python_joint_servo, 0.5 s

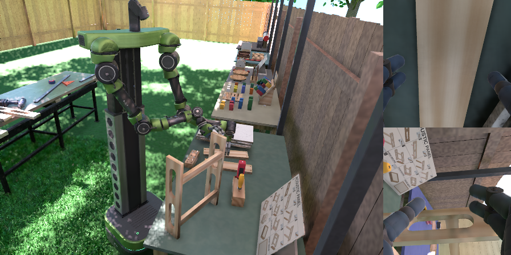R joints -60 22 82 -46 -84 65, 561 195 1136, 99 -15 0, 0 1 100, 54, tips 0 -36 145, 12 35 146, -12 35 146. L joints 37 11 72 -40 -86 -85, 392 547 832, 0 0 -100, -63 78 0, 103, tips 0 60 145, 12 -60 146, -12 -60 146. Torso joints 752. Base. Camera 1295 -893 1867, -59 67 -46, 73 68 6
right.servo_j([-1.047, 0.381, 1.439, -0.802, -1.458, 1.132])
right.gripper.move(0.054)
right.move_thumb(0.000, -0.036, 0.145)
right.move_index(0.012, 0.035, 0.146)
right.move_middle(-0.012, 0.035, 0.146)
left.servo_j([0.651, 0.196, 1.263, -0.697, -1.506, -1.475])
left.gripper.move(0.103)
left.move_thumb(0.000, 0.060, 0.145)
left.move_index(0.012, -0.060, 0.146)
left.move_middle(-0.012, -0.060, 0.146)
torso.move(0.752)
base.move(0.000, 0.000, 0.000)

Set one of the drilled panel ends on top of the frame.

right.servo_j([-1.047, 0.382, 1.438, -0.802, -1.458, 1.132])
right.gripper.move(0.055)
right.move_index(0.012, 0.036, 0.146)
right.move_middle(-0.012, 0.036, 0.146)
left.servo_j([0.652, 0.207, 1.204, -0.703, -1.467, -1.444])
left.move_thumb(0.000, 0.061, 0.145)
